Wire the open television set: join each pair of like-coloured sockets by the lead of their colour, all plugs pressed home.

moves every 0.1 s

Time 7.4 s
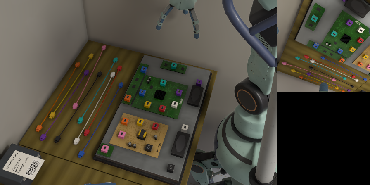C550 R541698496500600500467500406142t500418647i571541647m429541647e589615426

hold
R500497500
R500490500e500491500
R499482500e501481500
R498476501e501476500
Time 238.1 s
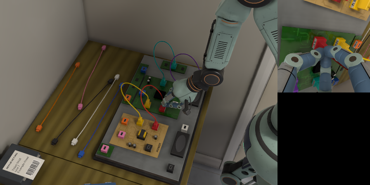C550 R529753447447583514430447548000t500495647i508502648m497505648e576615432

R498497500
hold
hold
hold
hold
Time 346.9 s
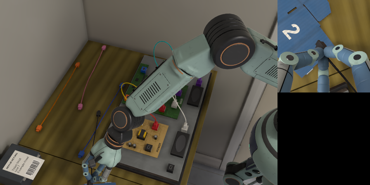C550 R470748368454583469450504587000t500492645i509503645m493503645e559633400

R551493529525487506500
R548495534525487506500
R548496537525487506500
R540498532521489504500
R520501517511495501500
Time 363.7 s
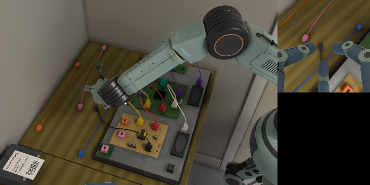C550 R466736444471573562592540496031t500476647i521512647m480511646e555638409

R492529505497524518500
R495531503498524519500
R495532503498524519500
R496532504498523519500
R497531505498522519500
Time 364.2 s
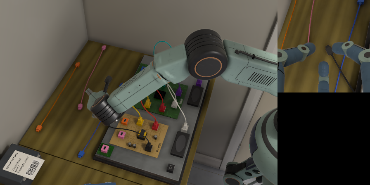C550 R463752446477568570562566456031t500476647i521512647m480511646e546655407

R497530505499518517500
R497530506499511511500
R498523505499505505500
R500511502
hold
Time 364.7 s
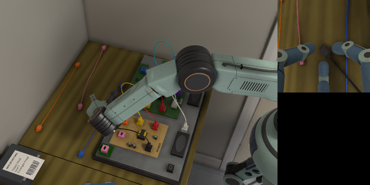C550 R462765449479566572540573445031t500476647i521512647m480511646e542667408

hold
R500500500
R499502499t500505500i496498500m504498500
R497506498501501500500
R497508497t500505500i496498500
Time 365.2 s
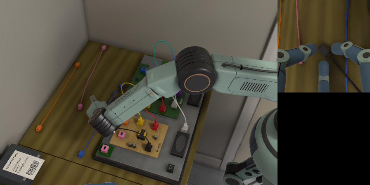C550 R462766448479566573540573445025t500480647i518511647m482510646e541669407

R499508498t500505500i496497500m504498500
R500507500t500505500i496497500m504498500
R500506501t500505500i496497500m504498500
R500506501t500505500i495498500m503499501
R500506501t500505500i495498500m503500501
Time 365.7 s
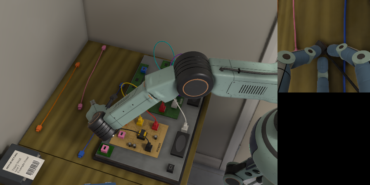C550 R461769448479565573539574445012t500486647i513507647m488505645e541672407

Rt500505500i495498500m503501501
R501504501t500505500i495497500m503502502
R501504501t500506500i495498500m504502502
Rt500500499i495497499m504501501
R501504502i494497499m505501500
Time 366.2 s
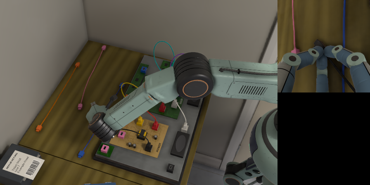C550 R461770447479565573539574445002t500491648i509504648m492501647e541673406

Ri493497499m506500500
R500501502t500502499i497500499m506501500
R500498502i496500499
R500495502t500508496i490496494m510499495
R500491501t500509496i488495493m510498494
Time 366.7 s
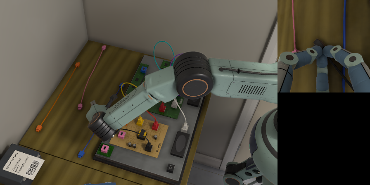C550 R461769448480565573539574445001t500489647i508503649m494500648e541672407

R500487500m510497494
R500484500i489495494
R500486500
R501493500
hold
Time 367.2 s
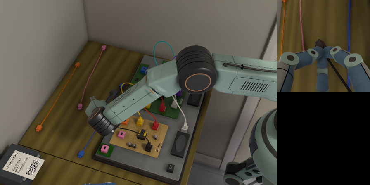C550 R462763448480565573539574445000t500491647i506503648m494501647e542667407

hold
hold
R501488499500495495500
R502476498500489489500
R504471497500483485500
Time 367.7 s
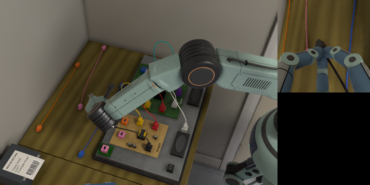C550 R462756447478567571553569451000t500491647i506503648m494501647e544662407

R505471496501479481500
R506470496502477480500
R507471495502477480500
R510474491502477481500
R514477487502476481500
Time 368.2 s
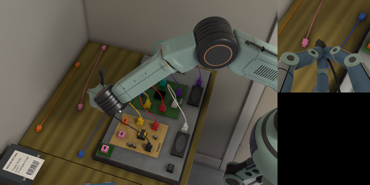C550 R466741443474573564588545486000t500491647i506503648m494501647e551644408

R518483485503475482500
R520487483503475482500
R522491481503475483500
R522494480504475483500
R523496480504474484500
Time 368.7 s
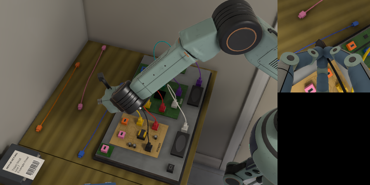C550 R476735434469577556594517529000t500491647i506503648m494501647e561630406

R522497480504474484500
R522499480505475485500
R522500480505475486500
R523501480505474486500
R523501480505473486500
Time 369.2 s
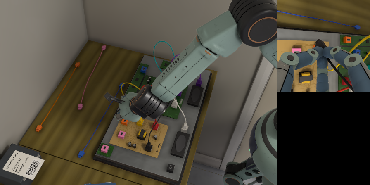C550 R490735422464580547565486574000t500491647i506503648m494501647e570621404

R522502481506473487500
R522502481506473488500
R523503480507473488500
R523503480507473489500
R522503480507472489500
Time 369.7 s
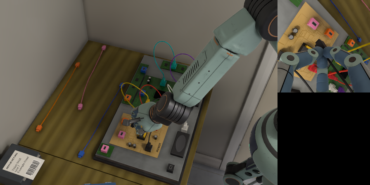C550 R502736411459583539516465592000t500491647i506503648m494501647e577615401

R522503480507472490500
R522504480508472491500
R522504481508473491500
R522504480509473491500
R522504480509472492500
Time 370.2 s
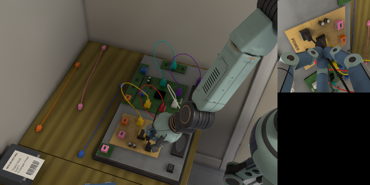C550 R515738399455584530462451579000t500491647i506503648m494501647e584611399

R522504480509472493500
R522504481509472494500
R522505481509472494500
R521506481510473495500
R520507480510473496500
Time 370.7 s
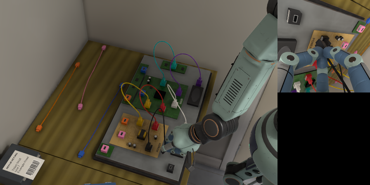C550 R527741388450584520425446537000t500491647i506503648m494501647e588609395

R519508482509474496500
R515513487507479497500
R509516492505486498500
R504511495503493499500
hold
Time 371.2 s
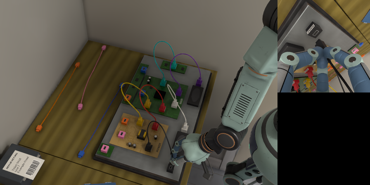C550 R532747383448584515416446509000t500491647i506503648m494501647e585611391

hold
R500500501
hold
hold
hold
R499504498499503498500
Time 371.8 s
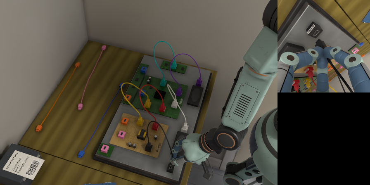C550 R533747383448584515416447509000t500491647i506503648m494501647e585611391

R498509495498505497500
R498509496498503498500
R499506498
R500503500
hold
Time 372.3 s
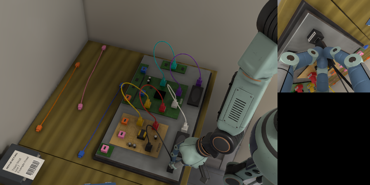C550 R532751382451586515415449514000t500491647i506503648m494501647e582613389

hold
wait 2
R500501501500501500500
R500502501
R501504500
R501505499
